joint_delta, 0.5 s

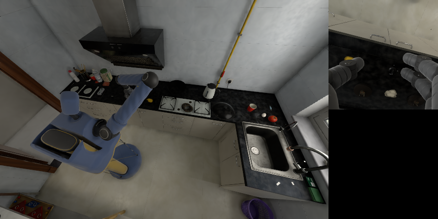R joints 137 34 -122 132 -61 17 77, 599 -126 1095, 15 4 -99, -30 95 -1, 70, tips 0 -47 177, 15 45 178, -15 45 178. Torso joints 658. Base. Camera -156 -850 2133, 54 22 -81, 32 -95 -4

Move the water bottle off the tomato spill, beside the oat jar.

R500501500500500500500501t500500500i500501500m500501500 B501592486
